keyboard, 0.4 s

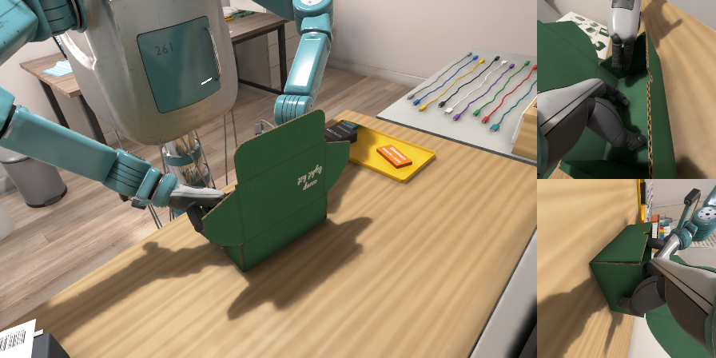R -121 496 478, 41 74 -53, 82 -5 57, 5, tips 14 37 123, 21 56 124, 5 58 123. L -23 520 568, 0 100 -1, 35 1 94, 67, tips 16 -5 124, 21 -87 126, 3 -88 125. Base. Camera 537, -5 60 80, 100 8 0

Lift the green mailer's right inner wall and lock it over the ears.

R> f15 s3 x5 thumb 2 -7 3 index 0 5 2 middle 0 1 1 L> x15 thumb 0 -2 -1 middle 1 0 -1
